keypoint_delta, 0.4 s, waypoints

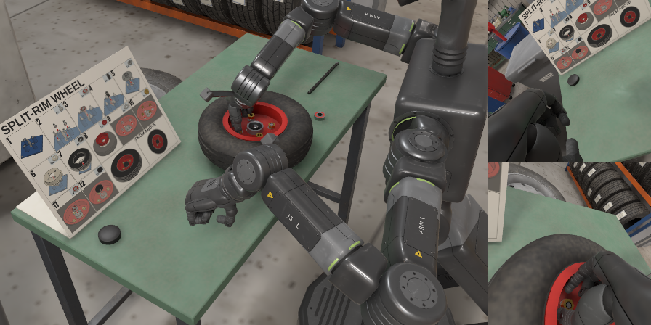R -25 858 1120, -1 100 -1, -22 0 98, 12, tips 13 26 125, 15 63 125, 6 44 74, -10 40 66, -21 39 60. L -65 771 697, -1 100 0, 92 1 -39, 9, tips 18 -30 106, 18 -65 108, 6 -43 74, -10 -40 66, -21 -39 59. Base. Camera 940, 0 66 75, 100 0 0

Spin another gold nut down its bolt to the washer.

R513501484499499506502499496t502505500i500500500m500500500r500500500l500500500 L499500501503501498495501502t500500500i500501500m500500500r500500499l500500499 B500500500
